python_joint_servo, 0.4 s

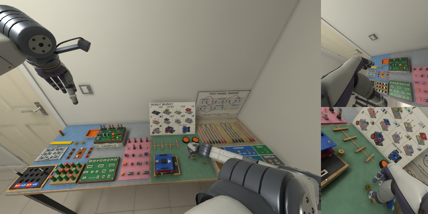R joints -38 52 6 103 19 -36 51, 347 -502 43, 0 0 -100, 92 -39 0, 14, tips 15 26 125, 15 67 125, 6 43 74, -10 40 66, -21 39 59. L joints 107 12 -74 78 68 -96 61, 613 -7 589, 0 0 -100, -100 0 0, 96, tips 15 12 123, 21 -106 124, 4 -106 125, -13 -107 122, -28 -104 102. Torso joints 858. Base. Camera 120 -53 787, 65 -50 -57, -61 -80 0
right.servo_j([-0.658, 0.912, 0.109, 1.795, 0.326, -0.628, 0.882])
right.gripper.move(0.014)
right.move_thumb(0.015, 0.026, 0.125)
right.move_index(0.015, 0.067, 0.125)
right.move_middle(0.006, 0.043, 0.074)
right.move_ring(-0.010, 0.040, 0.066)
right.move_little(-0.021, 0.039, 0.059)
left.servo_j([1.860, 0.214, -1.290, 1.355, 1.186, -1.683, 1.071])
left.gripper.move(0.096)
left.move_thumb(0.015, 0.012, 0.123)
left.move_index(0.021, -0.106, 0.124)
left.move_middle(0.004, -0.106, 0.125)
left.move_ring(-0.013, -0.107, 0.122)
left.move_little(-0.028, -0.104, 0.102)
torso.move(0.858)
base.move(0.000, 0.000, 0.000)

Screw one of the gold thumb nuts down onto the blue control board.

right.servo_j([-0.607, 0.882, 0.063, 1.738, 0.305, -0.603, 0.866])
right.gripper.move(0.015)
right.move_thumb(0.015, 0.025, 0.124)
right.move_index(0.015, 0.068, 0.125)
right.move_middle(0.006, 0.044, 0.074)
